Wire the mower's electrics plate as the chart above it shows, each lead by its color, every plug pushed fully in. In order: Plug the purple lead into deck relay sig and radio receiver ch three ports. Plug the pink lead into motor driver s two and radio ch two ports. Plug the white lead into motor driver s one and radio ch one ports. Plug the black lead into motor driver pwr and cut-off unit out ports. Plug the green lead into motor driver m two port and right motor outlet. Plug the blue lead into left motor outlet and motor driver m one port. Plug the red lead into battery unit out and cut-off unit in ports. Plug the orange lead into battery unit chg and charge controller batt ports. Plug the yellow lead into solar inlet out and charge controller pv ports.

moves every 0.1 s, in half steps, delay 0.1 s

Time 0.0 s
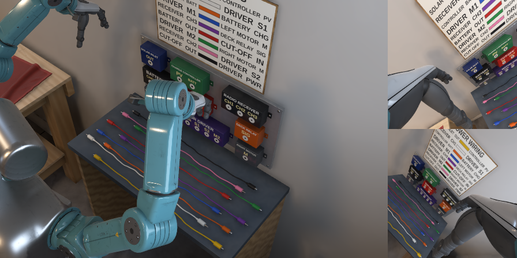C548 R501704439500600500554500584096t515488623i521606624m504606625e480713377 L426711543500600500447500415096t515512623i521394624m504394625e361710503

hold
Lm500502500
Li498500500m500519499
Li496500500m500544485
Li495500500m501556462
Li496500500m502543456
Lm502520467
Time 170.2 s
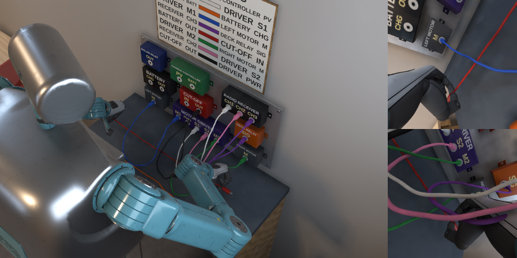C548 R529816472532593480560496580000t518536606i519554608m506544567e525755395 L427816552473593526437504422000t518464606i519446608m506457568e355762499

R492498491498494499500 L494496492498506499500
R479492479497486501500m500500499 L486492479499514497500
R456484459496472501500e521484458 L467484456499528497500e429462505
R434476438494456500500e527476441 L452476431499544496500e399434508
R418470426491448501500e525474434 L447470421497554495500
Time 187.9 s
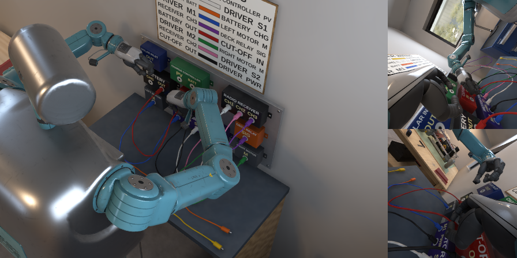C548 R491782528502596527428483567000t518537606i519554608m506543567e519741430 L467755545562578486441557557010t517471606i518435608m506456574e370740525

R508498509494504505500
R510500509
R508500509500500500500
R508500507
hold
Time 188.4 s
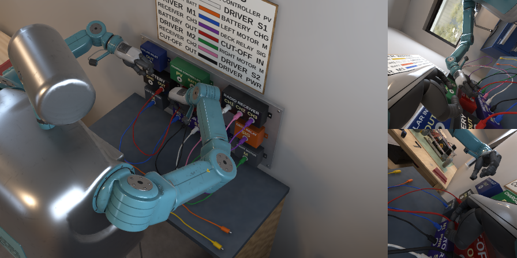C548 R492782530500597523430483570000t518537606i519554608m506543567e517739433 L466755545562577487441557557010t517471606i518435608m506456574e370740525

R509500505i501497498
Rt500503499
Ri500496498m500501499
Rt500504498i500496498
Rm500501498
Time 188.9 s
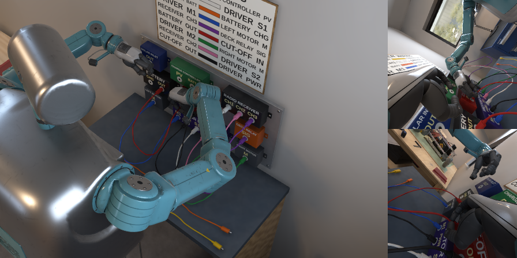C548 R492782530500597523430483570000t518537606i519554608m506544567e517739434 L466755545562577487441557557010t517471606i518435608m506456574e370740525

R509500505503500497500
R510500507506500495500
R514502509506502495500
R518502510506502495500
R522500511
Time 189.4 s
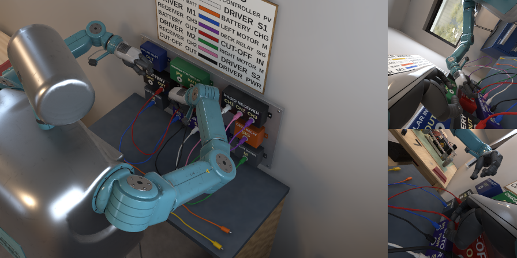C548 R492782531502597526430483569000t518537606i519554608m506545565e517739433 L466755545562577487441557557010t517471606i518435608m506456574e370740525

R527500515
R529498515
hold
R518500510
R512500508
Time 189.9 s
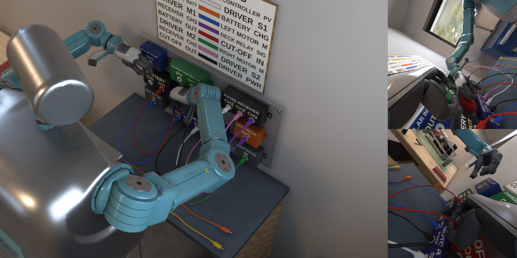C548 R493782532502596527429483569000t518537605i519554608m506545565e516739434 L466755545562577487441557557010t517471606i518435608m506456574e370740525

R509500505
R507500504
hold
R507502504
hold
hold
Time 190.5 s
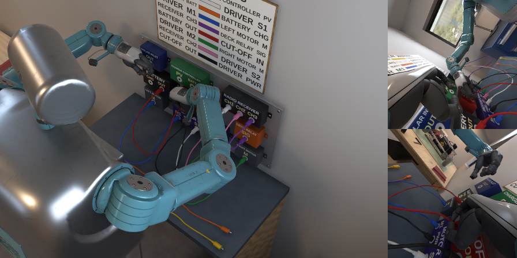C548 R493782532503596527430483569000t518537606i519554608m506545565e517739433 L467755545562577487441557557010t517471606i518435608m506456574e370740525

hold
Rt500503499m500500499 L497506501499492504500
Rt500501500i500500499m500500502 L492512500500482508500e461494496
R505498504t500495502i499507500m500498504 L482522497500468513500
R504494501t500493502i499510500m500499508e508490500 L475528494501456517500
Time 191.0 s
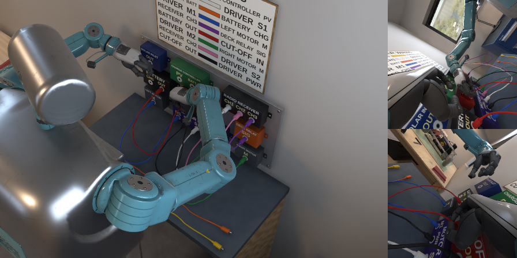C548 R493782532503596527430483569000t518537606i519554607m506544566e517739433 L465757545559580492433554551010t517471606i518435608m506456574e366740525

R499484496t500492502i499511500 L471534491502450520500
R493472487t500495500i499508501m500500505 L469534491502450520500
R494460471500504500500t500498499i500503500 L470530489499456516500
R503446455502510501500t500500499 L474526490498462514500
R523436438503520503500i500499500 L476526490500466513500
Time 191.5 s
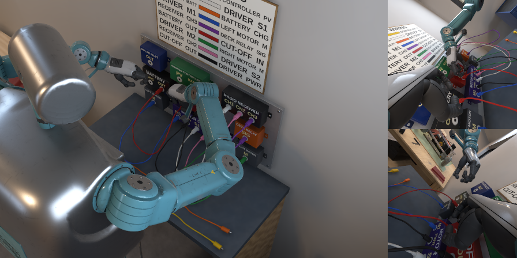C548 R493775527504596527432483571010t518529607i518566608m506543574e521737430 L457766543543589515410541517010t517471606i518435608m506456574e347732522

R543432423505528504500 L476528490500466513500
R556434413505530506500 L475528492500466513500
R564438409503532505500m500501500 L473530494500466513500
R567450406502534507500 L471530493500466513500
R570462402502536507500 L471532493500466513500
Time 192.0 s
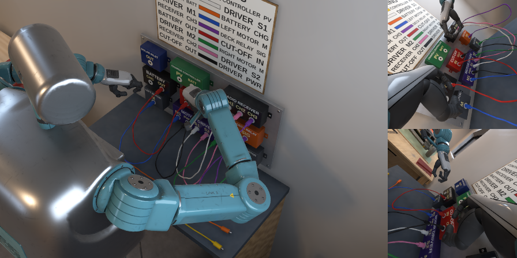C548 R506757506508595530453477585010t518529606i518565608m506543574e535736409 L449774541526593526405530489010t517471606i518435608m506456574e342734518

R573478399500536506500 L469534492502468513500
R575492400499536504500 L466538489502468513500
R573508401496536505500 L464538489500466513500
R573522401496536505500 L464540489500466513500
R568536402495534503500 L459544489502468515500
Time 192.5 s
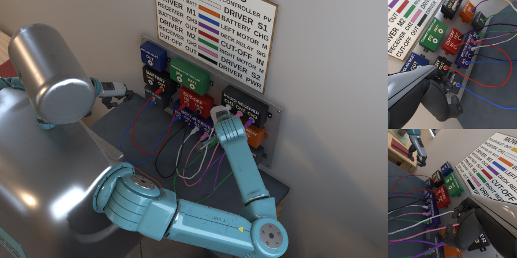C548 R526755479513596526486475596010t518529606i518565608m506544574e542731378 L439783538507595531410519460010t517471606i518435608m506456574e341743512

R563550404493534502500 L458548487502468515500e501528477
R553564410491534501500 L454550486500468513500
R543574415490534499500 L452552485500468513500
R532582418487536496500 L452552485500470513500
R516588421485536493500 L455552484500472513500
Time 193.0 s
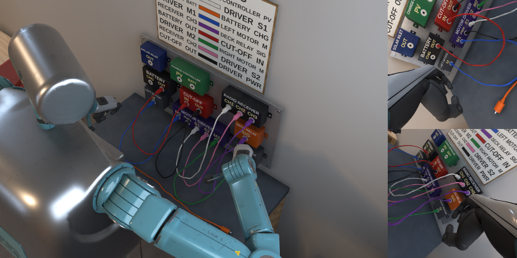C548 R542771454519597515517482597010t518529606i518565608m506544574e538722353 L426796535486594530424509435010t517471606i518435608m506456574e341750505

R493592429482536490500 L460552486501476511500
R468590440479536487500e482556505 L471550487500480508500
R447584456479534485500e476586524 L483546488500488506500
R435580474481530486500e463606537 L495540490501494504500
R445586494485520489500 L503534490499496502500
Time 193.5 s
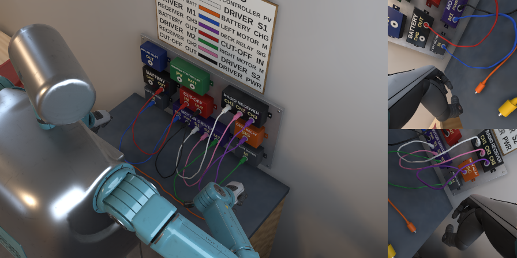C548 R535794437530595491546494589010t518529606i518565608m506544574e533732350 L418809531474593527436504423010t517471606i518435608m506456574e342757497

R463592512492510493500 L507526492
R475582520495504496500 L506518495
R483560522 L503512499
R486536517500500500500 L501508498
R493518508 L501506498
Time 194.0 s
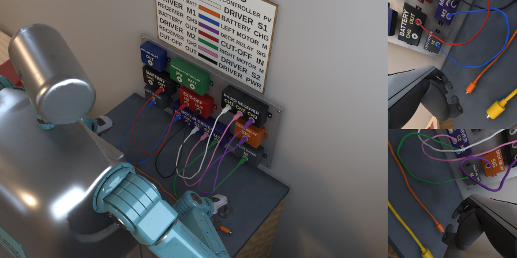C548 R527814440534593482552497585010t518529606i518565608m506544574e522752359 L419815529473593526437504422010t517471606i518435608m506456574e344760494

R497508503
hold
hold
hold
R501504498 L499512502500502500500
R501510498500498500500 L499524502
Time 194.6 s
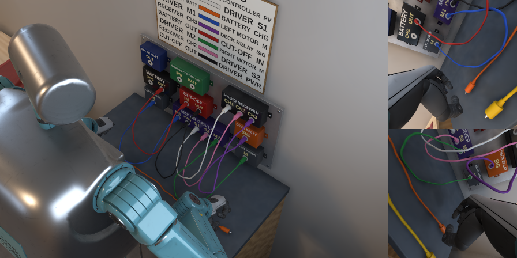C548 R526816441533593483552497585010t518529606i518565608m506544574e521754360 L419815529473593526437504422010t517471606i518435608m506456574e344760494

R499518497500496500500 L504532499500502500500
R499522497500494500500 L509532497500504500500
R499524497 L516522488
R499524497500496500500 L523512480
R500520500 L526506477
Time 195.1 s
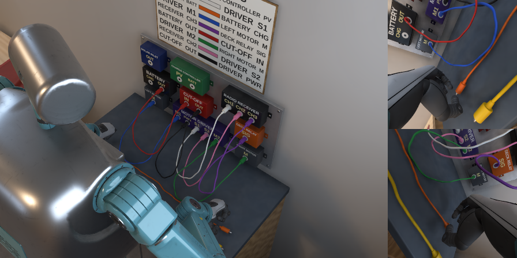C548 R526820440534593484550497587010t518529606i518565608m506544574e520755359 L421823528474593527435504424010t517471606i518435608m506456574e346762492

R500516500 L529504475
R500514500 L523504480e523512494
R500510500 L517504484
R500506500 L511506493
R500506500 L503508497
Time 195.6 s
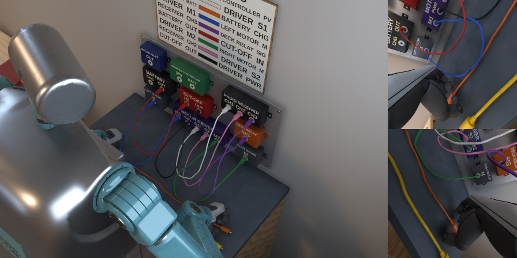C548 R526824440534593484549497587010t518529606i518565608m506544574e519756360 L427824523474593527435504424010t517471606i518435608m506456574e352766490

L500506500
R500504500 L500506500
L500504500
Lt500500501
Li500501500
hold
Rt500503500i500497500 Lt501498500i500503500
Rt500505500i500495500 Lt501495500i501505500
hold
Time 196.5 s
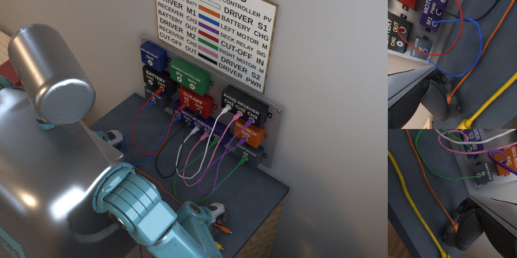C548 R526825440534593484549497587010t517529606i518564608m506544574e519756360 L428825523474593527435504424010t517471606i518436607m506456574e353766489

R501504498500500500500i501495500 Li500505500
Ri501496500 Li500504501
Ri500496501 Li500504501
Rt500502501i500496501 Lt500498501i500504501
Rt500503501i500496501 Lt500497500i501505500
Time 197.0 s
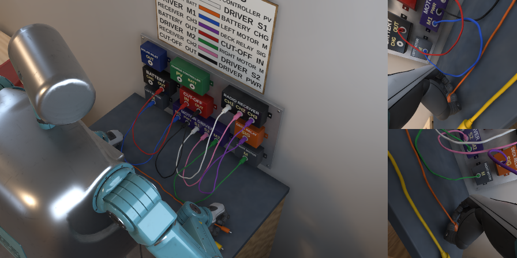C548 R526825440534593485549496587001t517534606i519558607m506544574e519756360 L428825523474593527435504424002t518466606i518442608m506456574e353766489

R499504497i500496500 Lt500497500i501505500
Rt501503500i501495500 Lt500497500i501505500
Rt501499499i500499499 Lt500500499i500501499
Rt501502498i501497498m500500498 Lt500497498i500503498m500500497
R499504497t501503498i501496498m500500497 Li500504498
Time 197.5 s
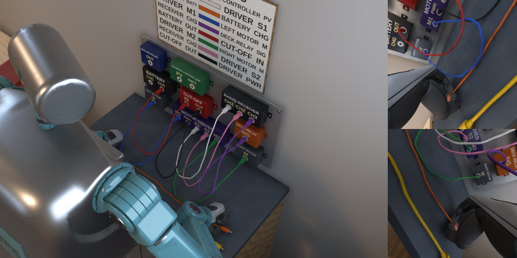C548 R526825440534593485549496587000t517536607i519554608m506544574e519756360 L428825523474593527435504424000t518464607i519446608m506456574e353766489

R499498497m500500497 L499498497m500500497
R499490497m500500497e508492500 L499490497m500500497
R500476500i500498499m500500497 L498476499i500503499m500500497
R502464501t500502500m500500497 L499464502t500498499i500502499m500500497
R502464501m500500497 L499464502m500500497
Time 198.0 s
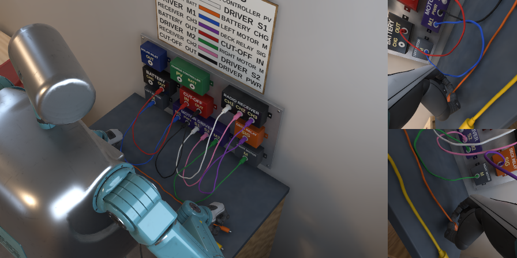C548 R526823440534593484549497587000t518536606i520553607m507544570e520755360 L428822522474593527435504424000t517464606i519447608m507456570e352766490

R500470500t500502499i500498499m500500499 L500470500m500500499
R499482502 L500484500
hold
hold
L500500500
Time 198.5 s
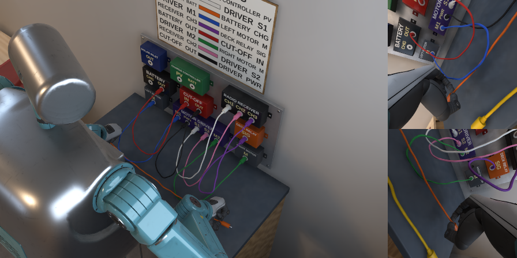C548 R526816440534593484549497587000t517536606i519553607m507544567e522753359 L428816523474593527435504424000t517464606i519447608m507456568e351765491

R499500497
R493496496500492500500 L498496493500508500500
R488488492500482500500 L492490485501518498500
R476478482497466501500 L485482474499534496500
R465472479497454503500 L482474465497548495500
R454472486496450501500 L485470460497554497500
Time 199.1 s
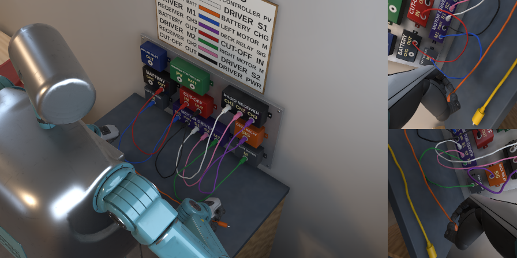C548 R522813437536593490532498595000t517536606i519553607m507544568e524748355 L426813519481593531422505437000t517464606i519447608m507456568e345761492

R448476500496452501500 L494468465496554499500e456434547
R438486531496460501500 L519466487492550504500e492450558
R429494560496470501500 L545464512488544513500t500497499
R423492574494474500500e487560576 L566456531485540516500i501503499
R421482578494472500500e489552589 L575448542485540516500t501496499m500500499
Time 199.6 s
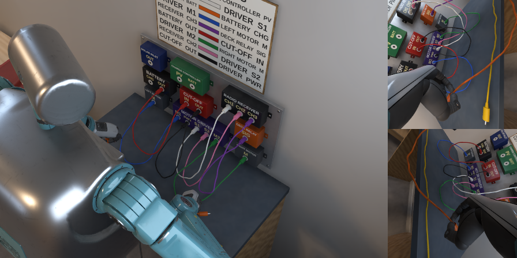C548 R506809445538593500495502600000t517536606i519553607m507544568e526747357 L431804515491595530403498478000t517464606i519447608m507456568e339748505

R431464579493468502500 L569444547484542512500i501504498m500500498
R445450577495464503500 L558442549484544505500
R464436577497462503500 L543442551487546496500t500496498m500500498
R482426578497464503500 L532448552489546488500
R501420586497466503500 L523458555493544481500
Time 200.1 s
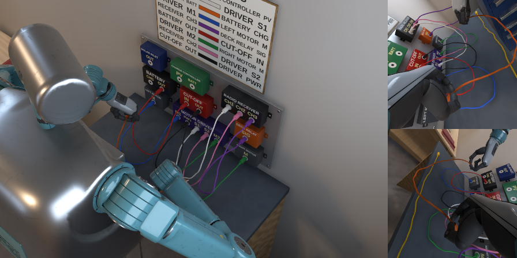C548 R491796466536593507464507593000t517536606i519553607m507544568e526755380 L447790528497598521402493519000t518464606i519447608m507456565e354740521

R513420592499466504500 L517464560497542476500
R524422598501468504500 L513472560499540475500
R529426601501472504500 L513480560502536473500
R532432606499474504500t501503499 L518488556503530476500
R534438607501476504500i501497499m500500499 L520496550503522482500
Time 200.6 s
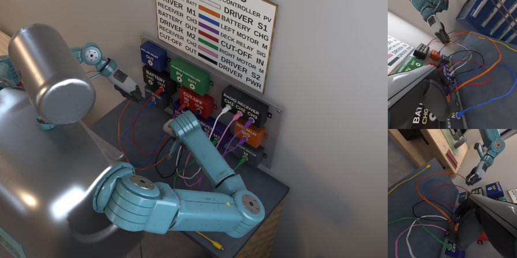C548 R496776492530594515439507579000t517536606i519553607m507544568e532743404 L452781544525595517415513552000t517464606i519447608m507456565e355735525

R532448598501480503500t501504499m500500498 L521500540504514489500
R528458580501486503500 L520502529
R518474551502490501500m500500498 L515502519t500497499i500503499
R507488523t500504498i500496498 L509502511m500500501
R502496507 Lm500500502
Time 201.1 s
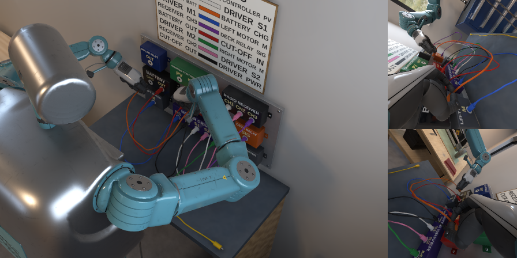C548 R502765513526595520428505569000t518537607i520553608m507544565e530733422 L457782553533593516421518559000t517464607i519447608m507456565e363737526

Rt500503499i500497499 L502500501
Ri500498499m500500501 L502500501m500500502
Rm500500502
hold
Rm500500502
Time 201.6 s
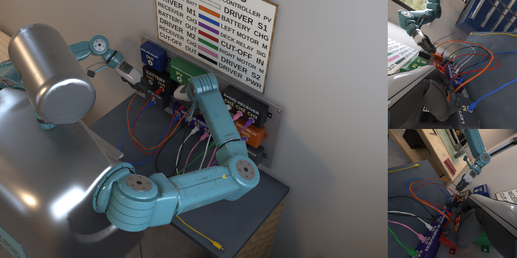C548 R502764513526594520428505569000t517537607i519554608m507544566e530732423 L458782553533593516421517559000t517464607i519447609m507456567e365738526

hold
L501500503497500501500
L505498504497500503500
L506498506494500505500
L508498509494498505500
L508498509
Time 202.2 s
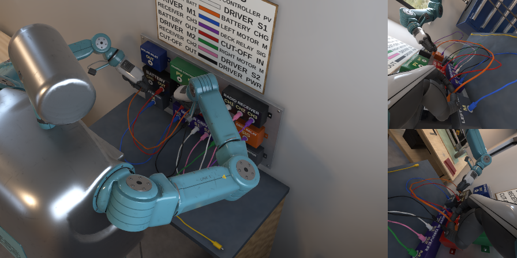C548 R502764513526594520428505569000t517537607i519554608m507544567e530732423 L459781555530594513421517558000t517464607i519447609m507456567e367737527

L508498509
L508500509
L508500509
L505500510
L505500510
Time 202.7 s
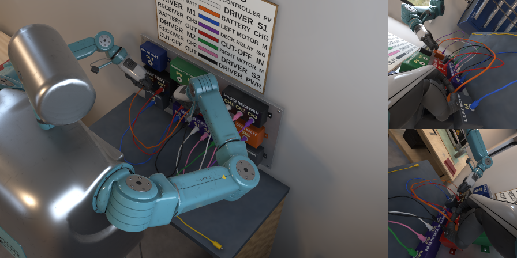C548 R502764513526594520428505569000t517537607i519554608m507544567e530732423 L460781556530595512420517558000t518464607i519447609m507456567e370737527

L504500508500500500500i501503498
Lt500496498
Li501504497m500500499
Lt500495498
L505498506m500499498
L504498508503498499500
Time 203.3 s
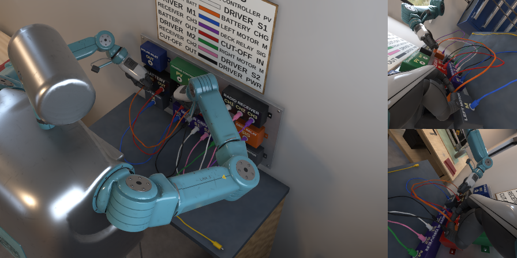C548 R502764513526594520428505569000t517537607i519554608m507544567e530732423 L460781557529595512420517558000t518464606i519447608m507456567e371737527

L506500508503498497500m500500498
L509500513503498497500
L511500518503498497500
L512498523
L511498520
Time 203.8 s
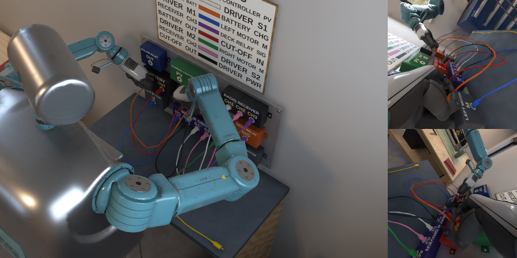C548 R502764513526594520428505569000t517537607i519554608m507544567e530732423 L461781558531594514420518558000t518463606i519447608m507456565e372737527

L511496520
hold
L510496516
L505496510
L504498508
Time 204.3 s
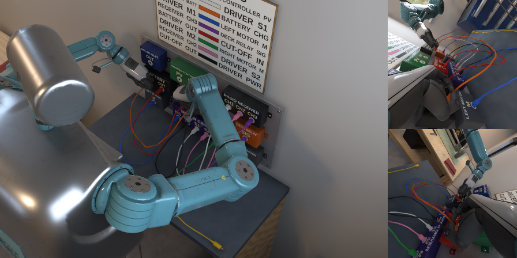C548 R502764513526594520428505569000t517537607i519554608m507544567e530732423 L461782558531594514420517558000t519463606i520447608m507456564e373738527

L505498506
hold
hold
R490494505505498506500 Lt499496498i500504498
R476486511509498511500 Lt499500499i499498499m500500504
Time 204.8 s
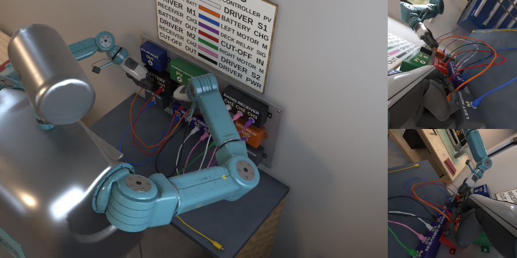C548 R502764513526594520428505569000t517537607i519554608m507544567e530732423 L461782558531594514420518558000t518463606i519447608m507456564e372738527

R459474519516496517500 L505496506t499505501i498492500m499500506
R452470525518496522500 L503490503t500507502i499489500m499500509
R470478530515496519500 L499480497t500508502i499489501
R492490531511498512500 L493472489t499506501m500501504
R504496522 L492456479499502497500t499502499i499498500m500500502
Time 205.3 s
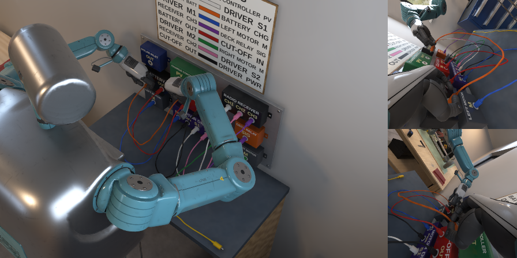C548 R492758520510594533427485566000t517537607i519554608m507544567e528735424 L461779557531594515420518557010t518471608i518436608m506456573e371737527

R505500512 L497438470497506495500
R506500508 L511418464494512492500t500499499i500501500
R506500506 L529406461491518489500
R506500506 L540398460490522486500t500499500e533474516
L540398460490522486500
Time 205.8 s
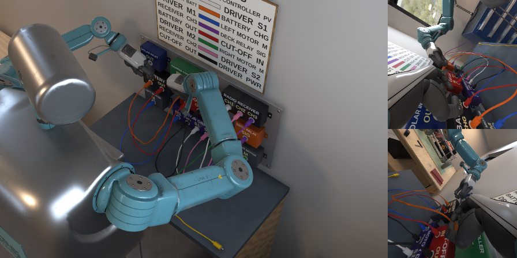C548 R494758523509593534427483566000t517537607i519554608m507544567e526735426 L465759548539592507428526564011t518471606i518435608m506456574e369733529

R501500503 L533412466489518488500
L527430473490514491500
L515458484495508494500
R502500501 L506482494499504497500
L503494499
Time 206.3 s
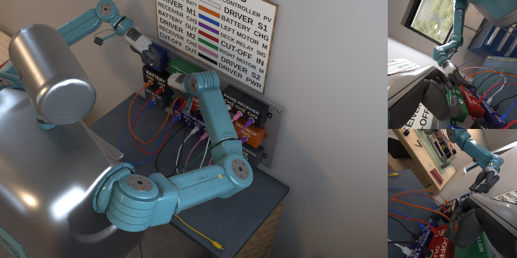C548 R494758523509593534427483566000t517537607i519554608m507544567e526735426 L472740541547588496439536571010t518471607i518435608m506456575e378728532

hold
hold
L500502500
hold
hold
R503500503497500501500
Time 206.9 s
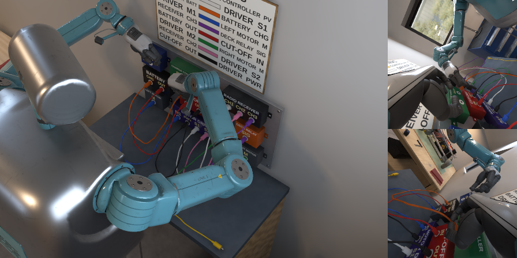C548 R494758523509593534427483566000t517537607i519554608m507544567e526735426 L472740541547588495439536571010t518471607i518435608m506456575e378728532

R506498506497500503500
R508496507
R510498507497500501500
R510498509
R510500509
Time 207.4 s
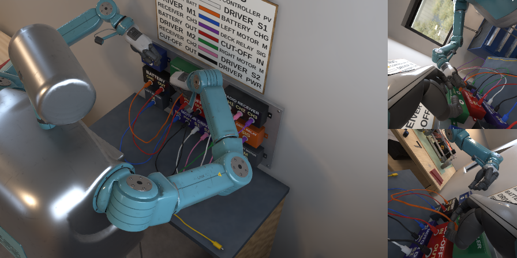C548 R496758525507594533427483566000t517537607i519554608m507544567e526734428 L472740541547588495439536571010t518471607i518435608m506456575e378728532

R508500507
R510500507
hold
Ri500497499
Rt500503498i501496498
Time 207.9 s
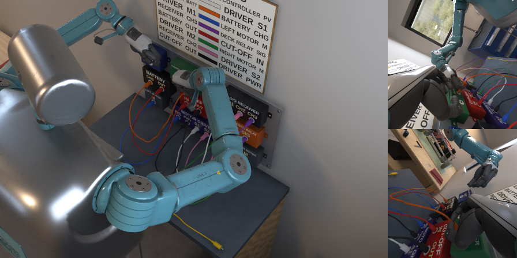C548 R497758526507594532427483566000t518537607i519554608m507544567e525733429 L472740541547588495439536571010t518471607i518435608m506456575e378728532

Rt500504498m500500499
Rm500500498
R505502506503502499500
R506502506
R510502509503504497500m500501499
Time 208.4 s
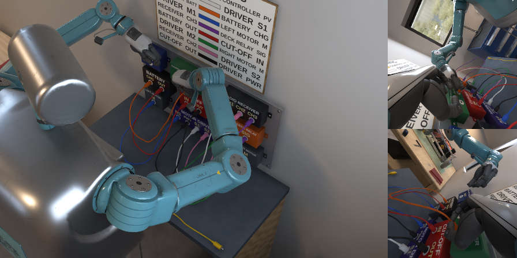C548 R497758526508594533427483566000t518537606i519553608m507544566e525733429 L472740541547588495439536571010t518471607i518435608m506456575e378728532

R514502510506504495500
R517502514
R521502513
R519500512500502500500
R521500513
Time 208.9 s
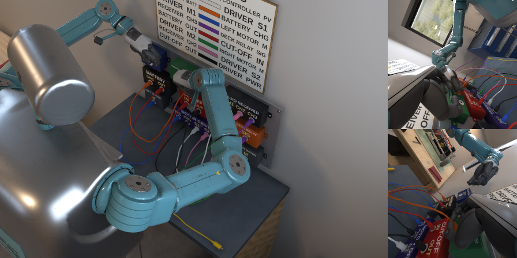C548 R498758528510593535428482567000t519537606i519553608m507545565e525733429 L472740541547588495439536571010t518471607i518435608m506456575e378728532

hold
R519500512
R514500509
R508500507
R506500506 L503502503
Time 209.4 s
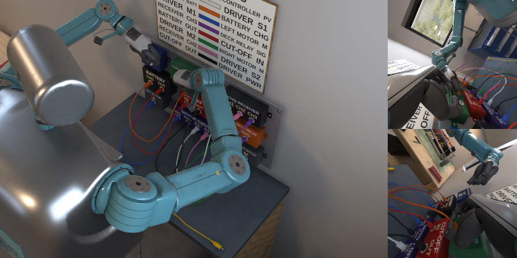C548 R498758528510593535428483567000t519537606i520553608m507545565e525733429 L472740540547588496439536571010t518471607i518435608m506456575e378728532

R505500506
hold
hold
Rt499503499i500498499 L487508494500492500500
Rt499499500i499503500m500499504 L469518486499482502500
R505498504t499494502i499509500m500498508 L444534477501468504500
